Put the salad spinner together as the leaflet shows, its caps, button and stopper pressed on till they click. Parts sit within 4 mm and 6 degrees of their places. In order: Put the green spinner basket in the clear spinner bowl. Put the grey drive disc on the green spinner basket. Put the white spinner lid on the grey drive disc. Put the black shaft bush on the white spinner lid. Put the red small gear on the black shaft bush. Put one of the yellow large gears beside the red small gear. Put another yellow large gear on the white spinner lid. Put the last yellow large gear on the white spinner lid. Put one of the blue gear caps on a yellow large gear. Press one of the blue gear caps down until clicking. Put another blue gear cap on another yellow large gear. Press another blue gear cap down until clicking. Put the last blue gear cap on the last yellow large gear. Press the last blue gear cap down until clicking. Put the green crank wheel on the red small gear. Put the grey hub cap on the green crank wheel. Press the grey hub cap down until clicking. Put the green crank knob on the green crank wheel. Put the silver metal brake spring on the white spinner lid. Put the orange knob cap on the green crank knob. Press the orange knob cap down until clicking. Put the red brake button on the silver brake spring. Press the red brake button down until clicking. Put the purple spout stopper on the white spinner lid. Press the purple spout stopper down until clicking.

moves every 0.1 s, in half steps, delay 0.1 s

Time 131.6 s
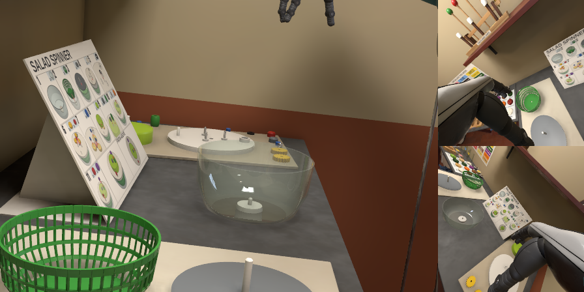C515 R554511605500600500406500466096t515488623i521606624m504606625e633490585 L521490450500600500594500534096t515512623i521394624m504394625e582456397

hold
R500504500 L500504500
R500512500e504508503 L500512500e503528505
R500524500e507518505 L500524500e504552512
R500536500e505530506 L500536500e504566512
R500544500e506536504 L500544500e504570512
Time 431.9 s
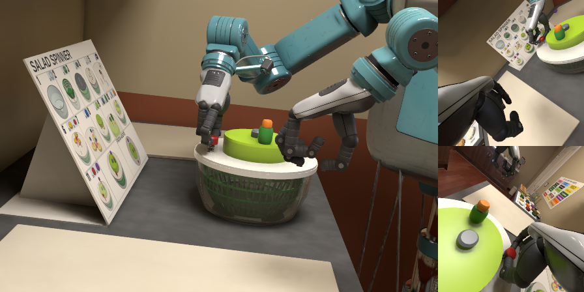C515 R503569519500600500472500404009t517530606i518563608m506545563e534543606 L537557449500600500597500475010t518471607i518435608m507456574e628529447

R502500499
R500502500
R500504500
hold
R502506499
R501504497
R500502496
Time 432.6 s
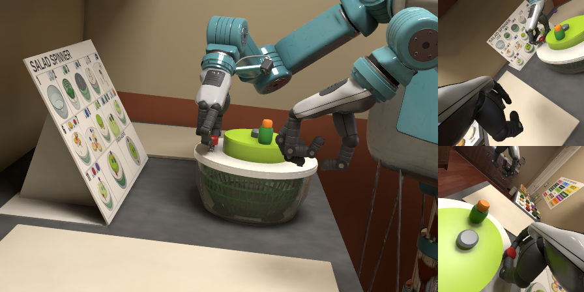C515 R503569519500600500472500404009t517530606i518563608m506545563e534543606 L537557449500600500597500475010t518471607i518435608m507456574e628529447

R499500498
R500502500
hold
R500504500
R500506500
R500504500
R496502497
R496502496
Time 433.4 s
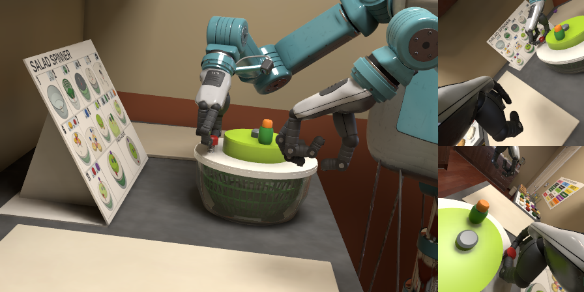C515 R503569519500600500472500404009t517530606i518563608m506545563e534543605 L537557449500600500597500475010t518471607i518435608m507456574e628529447

R496500497
R496498500
hold
R498500501
R500502500
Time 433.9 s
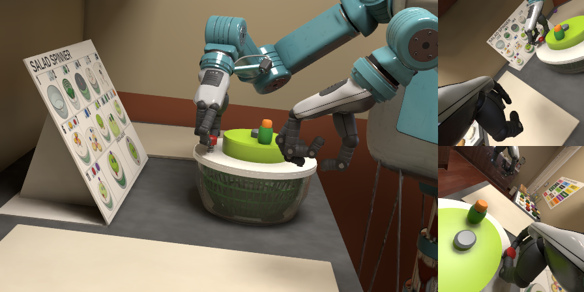C515 R502569519500600500472500404009t518530606i518563608m506545563e534543605 L537557449500600500597500475010t518471607i518435608m507456574e628529447

R500504500
R500506500
Rt499503499
hold
R498504501
R496502502
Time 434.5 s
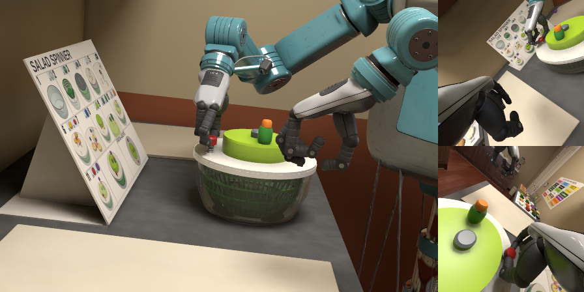C515 R502569519500600500472500404009t518530606i518563608m506545563e534543605 L537557449500600500597500475010t518471607i518435608m507456574e628529447

hold
R495498503
R499498503
R501500502
R500504500
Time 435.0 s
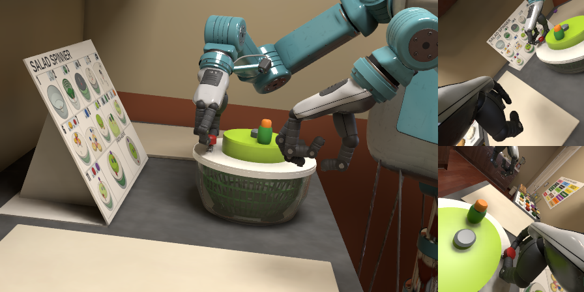C515 R502569519500600500472500404009t517529607i518563608m506545563e534542605 L537557449500600500597500475010t518471607i518435608m507456574e628529447

R500504500
R500506500
hold
R498504501
R497500504
hold
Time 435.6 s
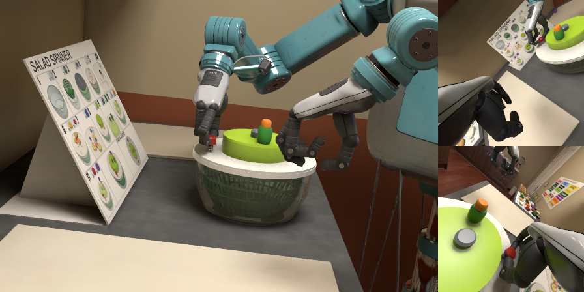C515 R502570519500600500472500404009t517530606i518563608m506545563e534543605 L537557449500600500597500475010t518471607i518435608m507456574e628529447

R497500504
R497498504
R499498503
hold
hold
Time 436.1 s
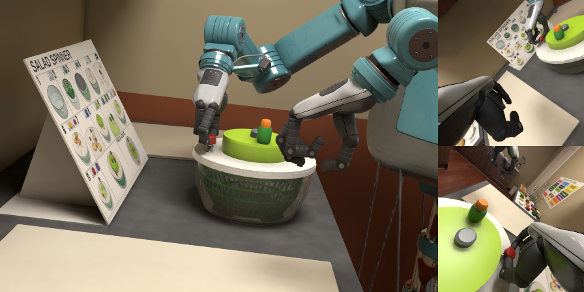C515 R502569519500600500472500404009t517529607i518563608m506545563e534542606 L537557449500600500597500475010t518471607i518435608m507456574e628529447

R498502501t500502499i501496499
Rt499500500i500499500
Rt500499500i500501500
R500502500t500498500i500502500
Rt500497500i500502499
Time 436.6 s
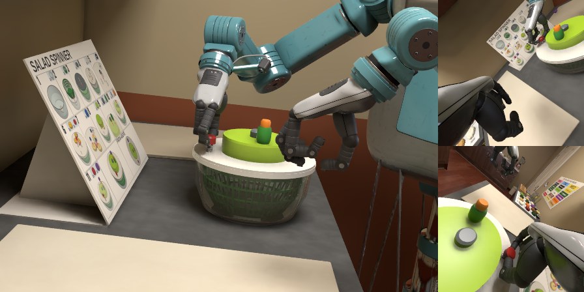C515 R502569520500600500472500404010t517529607i518564609m506545563e534542606 L537557449500600500597500475010t518471607i518435608m507456574e628529447

R500500500t499496500i499503499
R499488498t499492500i499508499m500499504
R500476496t499493501i499509500m500500506
R502474481t499495500m500500506
R502480468t500498500m500500506
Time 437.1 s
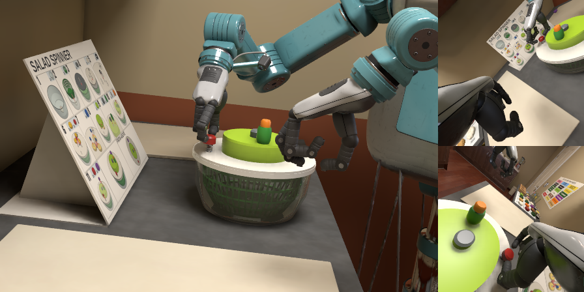C515 R502568519500600500472500404020t517522607i517570608m506544565e533542605 L537557449500600500597500475010t518471607i518435608m507456574e628529447

R501492466m500499505
R500502473
R499508485m500500502
R499510494
R502512499
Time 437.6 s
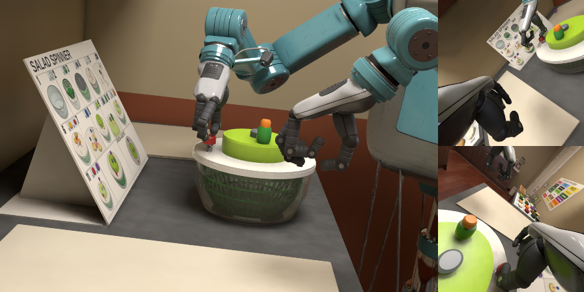C515 R502566513500600500472500404025t516519607i517575608m506543573e532542598 L537557449500600500597500475010t518471607i518435608m507456574e628529447

R504516503
R504522504
R506528504
R506534504t501499501
R504538504
